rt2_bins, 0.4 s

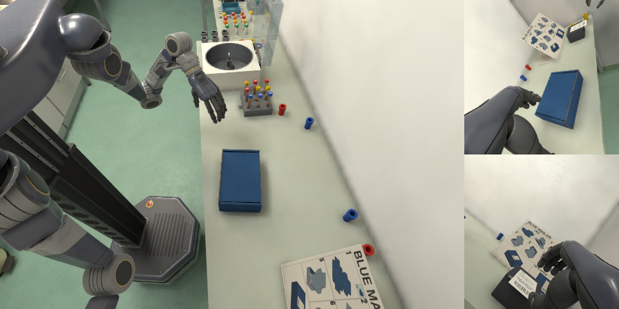R 400 -487 149, 64 30 -71, 64 30 71, 44, tips 14 17 124, 21 76 125, 4 76 125, -13 76 122, -27 79 110. L 371 235 253, 6 -7 -100, -70 70 -9, 96, tips 15 12 123, 21 -105 125, 4 -106 125, -13 -107 122, -28 -105 102. Base. Camera 499 -353 838, -3 57 -82, 100 5 0

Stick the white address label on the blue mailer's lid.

0 135 129 116 131 121 130 139 128 128 128 128 128 128 128 128 128 128 128 128 128 128 128 128 128 128 128 128 128 0 128 128 128 128 128 128 128 128 128 128 128 128 128 128 128 128 128 128
